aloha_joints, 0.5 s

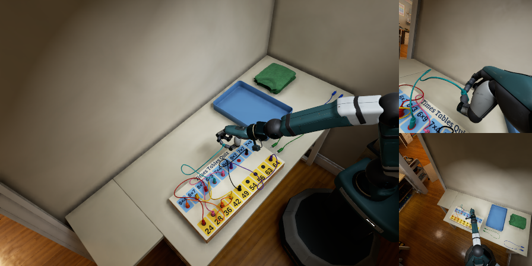R joints 44 12 114 -6 27, 519 -403 197, 50 -10 -86, 37 -87 32, 2, tips 17 35 106, 20 58 108, 6 45 63. Torso joints 486. Base. Camera 826 134 1098, -22 -57 -79, -89 46 -8
[0.768, 0.217, 1.982, -0.112, 0.478, 0.02, 0.017, 0.035, 0.106, 0.020, 0.058, 0.108, 0.006, 0.045, 0.063, 0.486, 0.000, 0.000, 0.000]

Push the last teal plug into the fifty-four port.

[0.740, 0.056, 2.370, -0.410, 1.061, 0.00, 0.020, 0.053, 0.095, 0.021, 0.043, 0.098, 0.006, 0.045, 0.063, 0.486, 0.000, 0.000, 0.000]
